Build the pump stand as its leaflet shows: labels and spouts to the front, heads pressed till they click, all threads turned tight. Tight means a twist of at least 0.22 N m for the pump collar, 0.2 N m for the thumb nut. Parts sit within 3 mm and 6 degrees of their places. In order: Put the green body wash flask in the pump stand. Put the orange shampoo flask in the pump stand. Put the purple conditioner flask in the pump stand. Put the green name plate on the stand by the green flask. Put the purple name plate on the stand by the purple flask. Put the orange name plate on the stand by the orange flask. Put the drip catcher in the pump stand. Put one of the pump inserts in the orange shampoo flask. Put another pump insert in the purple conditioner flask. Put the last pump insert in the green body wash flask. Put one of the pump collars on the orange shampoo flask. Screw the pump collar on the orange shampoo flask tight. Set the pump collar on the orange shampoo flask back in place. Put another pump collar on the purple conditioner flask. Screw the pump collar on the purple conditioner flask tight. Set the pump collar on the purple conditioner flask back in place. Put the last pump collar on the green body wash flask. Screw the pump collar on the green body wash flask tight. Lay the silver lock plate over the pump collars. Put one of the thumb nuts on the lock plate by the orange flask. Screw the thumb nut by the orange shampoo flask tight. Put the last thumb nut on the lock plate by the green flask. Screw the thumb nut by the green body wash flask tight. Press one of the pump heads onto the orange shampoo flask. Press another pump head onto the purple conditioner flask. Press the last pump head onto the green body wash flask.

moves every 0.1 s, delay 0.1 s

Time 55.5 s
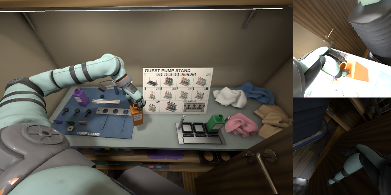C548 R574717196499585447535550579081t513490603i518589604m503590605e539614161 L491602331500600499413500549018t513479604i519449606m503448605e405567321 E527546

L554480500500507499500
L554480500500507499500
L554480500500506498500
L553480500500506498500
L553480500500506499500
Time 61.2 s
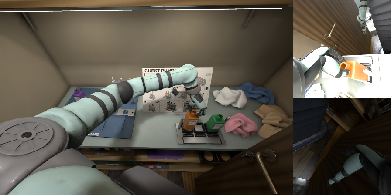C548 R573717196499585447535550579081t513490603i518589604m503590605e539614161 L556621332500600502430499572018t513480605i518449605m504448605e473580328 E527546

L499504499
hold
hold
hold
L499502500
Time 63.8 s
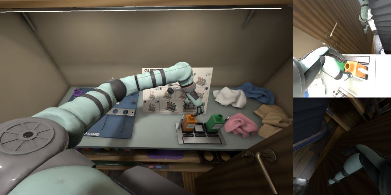C548 R573718196498585447535550579081t513490603i518589604m503590605e538614161 L547617335500600503423498564044t513490605i518433606m504432605e458579332 E527546

L448498515499486500500
L448499514499486500500
L449499514499486500500
L449499515499486501500
L448499515499486501500
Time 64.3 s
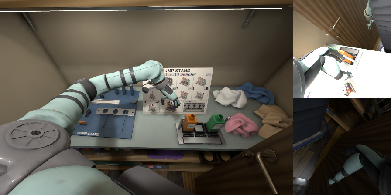C548 R574717196499585447535550579081t513490603i518589604m503590605e539614161 L520616343500600502409500541044t513489605i518433606m504432605e429578329 E527546

L449499515500486500500e453494484
L449499515500486500500e457493482
L449499514499486501500
L450498514499486501500
L450499514500486501500
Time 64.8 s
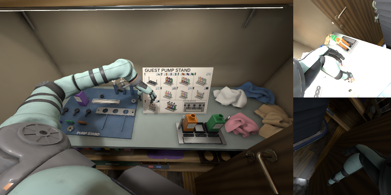C548 R574717195499585447535550579081t513490603i518589604m503590605e539613161 L491616351500600501401500515044t513489605i518433606m504432605e405572319 E527546

L450499514500487500500
L450499515500487500500
L450499515500486501500
L450499515500486501500
L451498515500486500500
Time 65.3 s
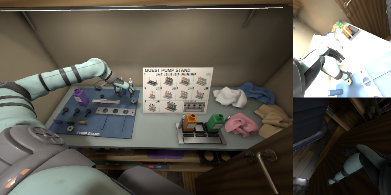C548 R574717196499585447535550579081t513490603i518589604m503590605e539613161 L463616359500600501401500489044t513489605i518433606m504432605e389561306 E527546

L451498515500486500500
L450499514500486501500
L451499514500486501500
L451498515500486501500
L451498515500486501500
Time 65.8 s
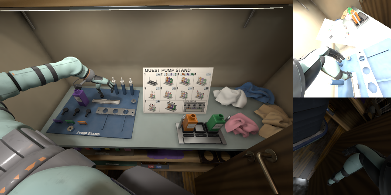C548 R574717196499585447535550579081t513490603i518589604m503590605e539613161 L436615368500600501407500463044t513489605i518433606m504432605e383553297 E527546

L451499515500486500500
L450499515500486500500
L450499515500486501500
L451499515500486501500
L451499514500486501500
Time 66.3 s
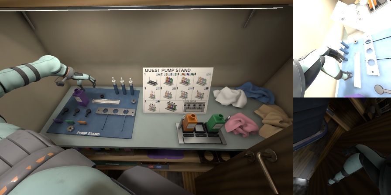C548 R574717196499585447535550579081t513490603i518589604m503590605e539613161 L408615376500600500420501440044t513489605i518433606m504432605e381554294 E527546

L455499513500486501500
L462499512500488501500e504504507
L472499509500492501500
L483499506500495501500
L491500503500497501500
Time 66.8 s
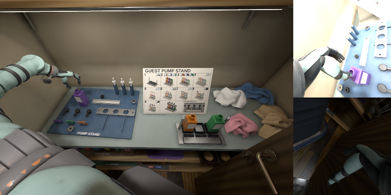C548 R574718196499585447535550579081t513490603i518589604m503590605e540614162 L387616382500600500434501425044t513489605i518433606m504432605e383558297 E527546

L496499502500498501500
hold
L501499500
hold
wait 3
L503499500
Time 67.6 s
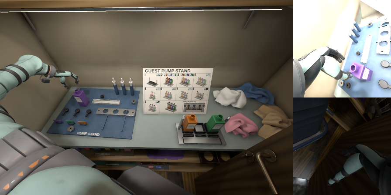C548 R574718196499585447535550579081t513490603i518589604m503590605e540614161 L385616383500600500436500423044t513489605i518433606m504432605e383558297 E527546

L504499500
hold
hold
L502506500
L503515500
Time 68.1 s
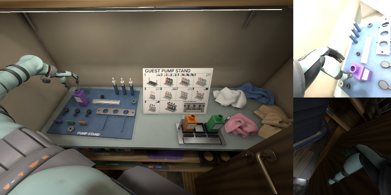C548 R574718196499585447535550579081t513490603i518589604m503590605e540614162 L385618383500600500436500423044t513489605i518433606m504432605e383559298 E527546

L503519500
L502521500500500499500
L501518500
L502513500
L502508499
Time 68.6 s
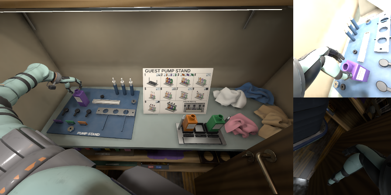C548 R574718196499585447535550579081t513490603i518589604m503590605e540614161 L386628383501600500436501423044t513489605i518433606m504432605e385567299 E527546

L501503499
hold
L501499500
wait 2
L501498500t500497500i500503500m500503500
Lt500495500i500505500m500505500
Lt500495500i500505500m500505500
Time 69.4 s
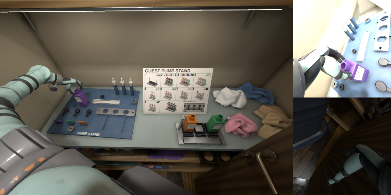C548 R574718196499585447535550579081t513490603i518589604m503590605e540614161 L386629383501600500436501423039t513487605i518435606m504435605e386568299 E527546

Lt500495500i500506500m500505500
Lt500495500i500506500m500505500
Lt500495500i500506500m500505500
Lt500495500i500507500m500505500
Lt500494500i500507500m500505500
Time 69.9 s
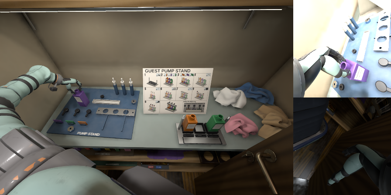C548 R574718196499585447535550579081t513490603i518589604m503590605e540614161 L386629383501600500436501423023t513480605i518444606m504443605e386568299 E527546

Lt500494500i500507500m500505500
Lt500499499i500502499m500505500
Lt500494498i499505498m500501499
Lt501488496i499508497m500502498
Lt501483495i499510497m500503498
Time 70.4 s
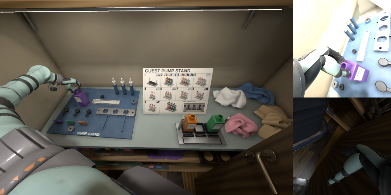C548 R574718196499585447535550579081t513490603i518589604m503590605e540614161 L386629383501600500436501423019t513478605i518447606m504446605e386568299 E527546

Li499511497
Lt501485496m500505498
hold
hold
L501494500
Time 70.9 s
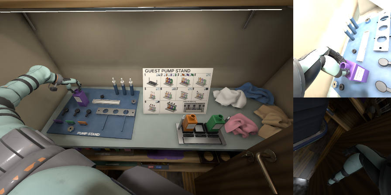C548 R574718196499585447535550579081t513490603i518589604m503590605e540614161 L386629383501600500436501423018t512477604i518448606m503446605e386568299 E527546

L501489500
L501481500
L501474499
L502475499
L502481500
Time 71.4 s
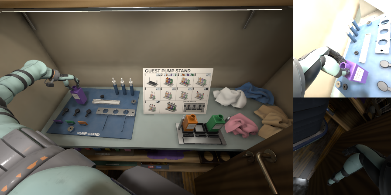C548 R574718196499585447535550579081t513490603i518589604m503590605e540614161 L386620383500600500436501423018t512477604i518448606m503446605e384561298 E527546

L501488500
L501493500
hold
hold
hold
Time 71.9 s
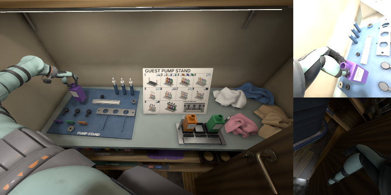C548 R574718196499585447535550579081t513490603i518589604m503590605e540614161 L386617383501600500436501423018t512477604i518448606m503446605e383560297 E527546

hold
Le500512499
Le502526497
Le505532497
Le508530500
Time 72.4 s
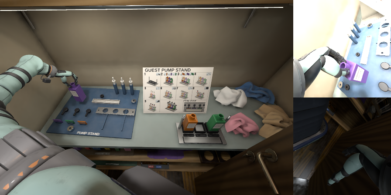C548 R574717195499585447535550579081t513490603i518589604m503590605e539613161 L386616383501600500436501423018t512477604i518448606m503446605e384568296 E527546

Le510529503
Le512527505
hold
Le504505502
hold
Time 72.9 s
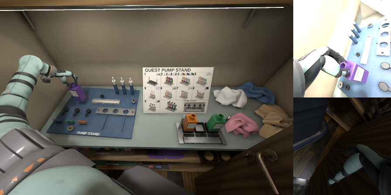C548 R574717195499585447535550579081t513490603i518589604m503590605e539613161 L386616383501600500436501423018t512477604i518448606m503446605e388578297 E527546

hold
hold
L509496497
L520494495500499501500
L532493491
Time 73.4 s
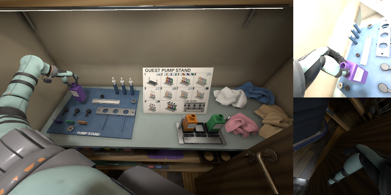C548 R574717196499585447535550579081t513490603i518589604m503590605e540613161 L390615382500600500436500423018t512477604i518448606m503446605e387579295 E527546

L542491488500499499500
L548489487
L551488487499499499500
L553489486499499499500e498501495
L552489486500499499500
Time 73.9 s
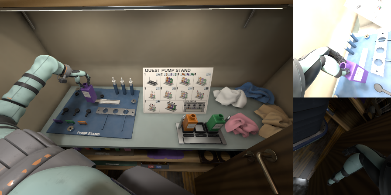C548 R574717196499585447535550579081t513490603i518589604m503590605e540613161 L415610375500600500438500421018t512477604i518448606m503446605e384579289 E527546

L552489487500499498500
L552489487
L552488486500499499500
L552488486500498499500e505495514
L552489487e509496519
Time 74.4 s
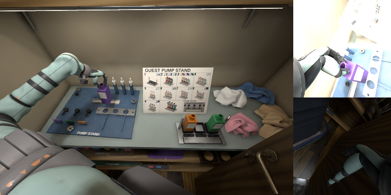C548 R574717196499585447535550579081t513490603i518589604m503590605e539613161 L443605368501600500440501420018t512477604i518448606m503446605e385576293 E527546

L552489487499499499500e511493523
L553488486e513493525
L552488486500499499500e518497527
L552488487e523499530
L552488487500499499500e528501532
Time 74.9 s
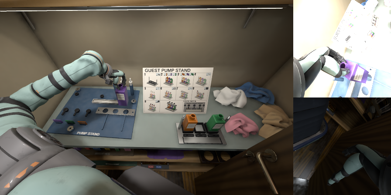C548 R574717196499585447535550579081t513490603i518589604m503590605e539613161 L470600360501600500442501419018t512477604i518448606m503446605e394574307 E527546

L552488486500499499500e532503532
L552488486500499499500e537503532
L552488486500499499500e541503531
L552488486500499499500e545502529
L551488486500499499500e548500526
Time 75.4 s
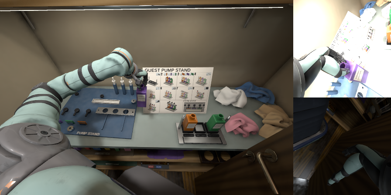C548 R574717195499585447535550579081t513490603i518589604m503590605e539613161 L498594353502600500444501417018t512477604i518448606m503446605e415575325 E527546

L551488486500499499500e549498522
L551488486500499499500e551496519
L550488486500499499500e552494515
L550489485500499499500e552493512
L550488485e553491508
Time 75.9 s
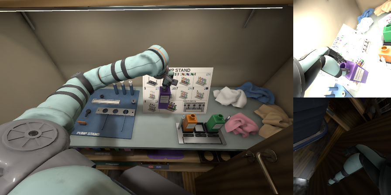C548 R573717196499585447535550579081t513490603i518589604m503590605e539613161 L526589346503600500446501416018t512477604i518448606m503446605e443572335 E527546

L550488486500499499500e553491503
L550488486
L550489486501499499500
L550490486501498499500
L550494485
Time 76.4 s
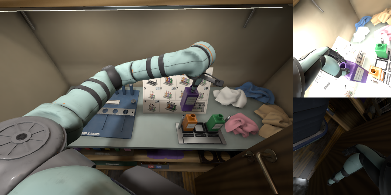C548 R573717196499585447535550579081t513490603i518589604m503590605e539613161 L554584338502600500448501414018t512477604i518448606m503446605e472565334 E527546

L548501486500499498500
L541515488
L533529490
L520541494
L509547498500499499500
